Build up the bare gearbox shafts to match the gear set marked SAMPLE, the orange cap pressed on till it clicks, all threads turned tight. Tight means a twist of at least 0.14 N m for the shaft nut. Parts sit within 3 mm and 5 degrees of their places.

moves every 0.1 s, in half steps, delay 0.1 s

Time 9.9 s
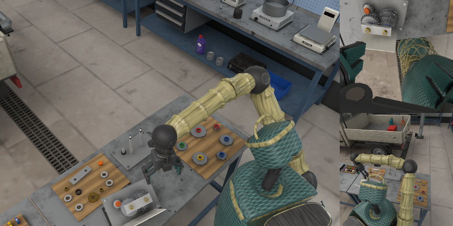C546 R507758419500600500593500537112e599698497

hold
B500500498
B500500494
B500500488
B500500481
B500500475
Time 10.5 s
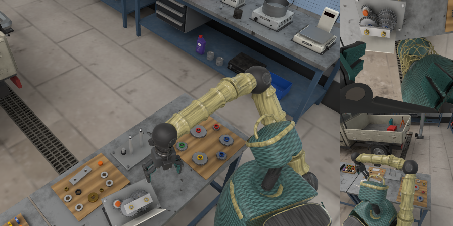C546 R507758422500600500594500534112e600698498

B500500469
R501500502 B500500463
B500500458
B500500452
B500500447
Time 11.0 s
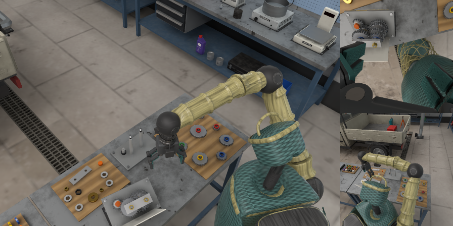C546 R511758437500600500598500522112e612698499

B500500442
B500500438
B500500434
B500500430
B500500425
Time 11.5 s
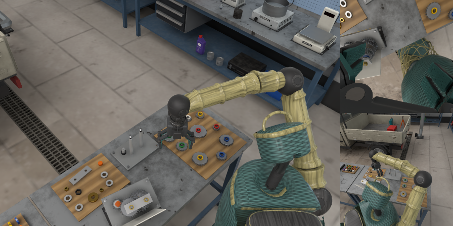C546 R520758457500600500600500501112e633698497

B500500423
B500500420
R500500500 B500500418
B500500417
B500500415
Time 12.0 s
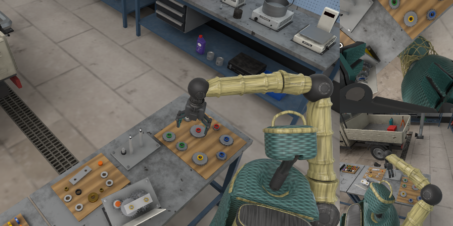C546 R542758485500600500595500469112e660698488

B500500414
R502498499 B500500414
B500500413
R500500500 B500500414
B500500415
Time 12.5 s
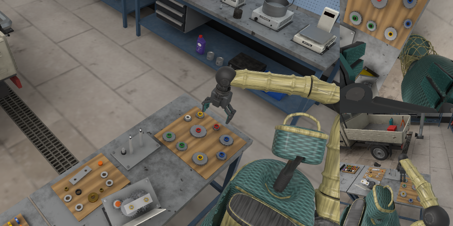C546 R572758504500600500581500441112e685698470

B500500416
B500500418
B500500421
B500500424
B500500428
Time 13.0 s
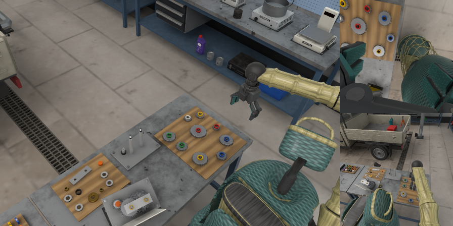C546 R605758513500600500559500419112e702698445

B500500431
B500500435
B500500439
B500500443
B500500448
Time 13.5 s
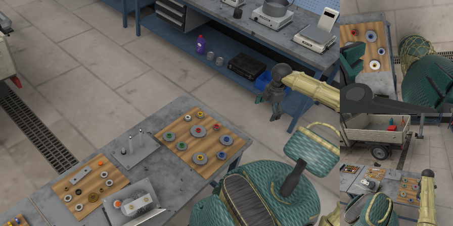C546 R632758512500600500537500407112e710698422

B500500454
R498500501 B500500460
B500500465
B500500470
B500500476
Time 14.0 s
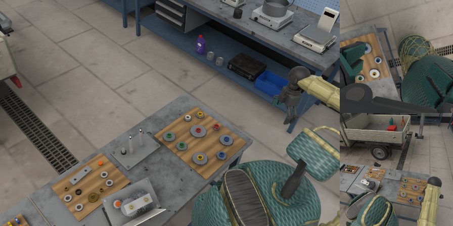C546 R649758508500600500522500402112e712698406

R497500499 B500500483
B500500489
hold
B501500500
B504500504
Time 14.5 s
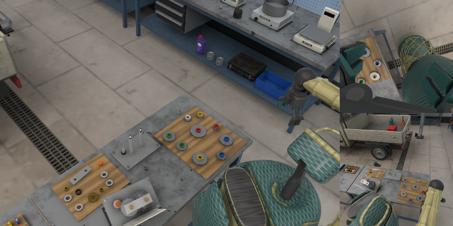C546 R653758506500600500517500402112e712698400

B508500507
B512500510
B515500513
B518500516
B521500518
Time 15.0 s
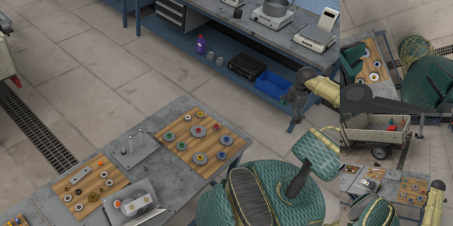C546 R655758508500600500520500402112e717698404

B525500521
R501500502 B528501524
B531501527
B535501528
B538501530
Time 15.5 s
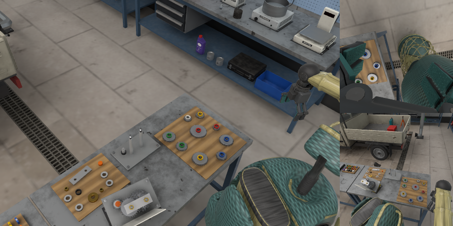C546 R660758514500600500528500404112e729698415

B541501533
B544501536
R498500501 B547502539
B549502541
B551502541
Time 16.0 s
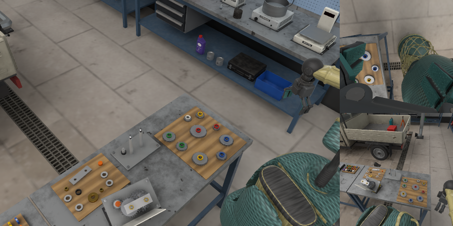C546 R668758525500600500542500409112e749698436

B555502544
B558503547
B559503549
B561503549
B563503550
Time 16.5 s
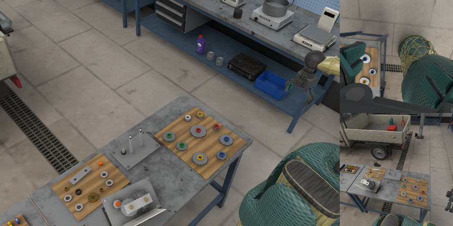C546 R675758541500600500557500418112e770698465

B565503553
B567504554
B569504556
B570504556
B572504558
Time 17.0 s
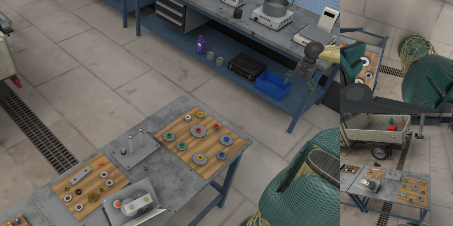C546 R680758559500600500573500431112e788698505

B572504558
B574504560
B575505561
B576505562
B576505560
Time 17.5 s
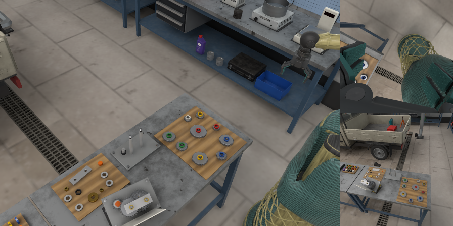C546 R681758581500600500587500450112e799698553

B576505561
B576505561
B577505561
B577505561
B576505561
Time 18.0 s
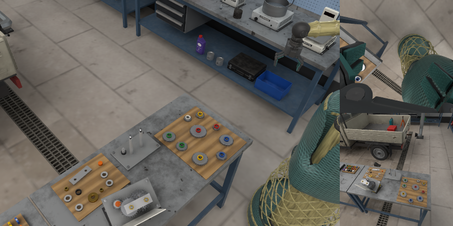C546 R677758604500600500596500472112e798698604

B577505561
B576504560
B575504559
B575504560
B574504559
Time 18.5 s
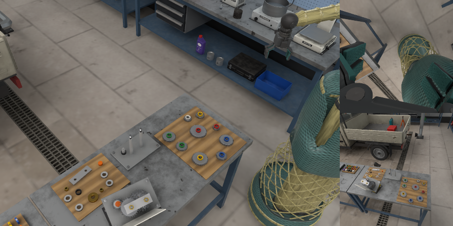C546 R667758624500600500600500495112e785698653

B572504558
B571504557
B571504556
B569504555
B566504553
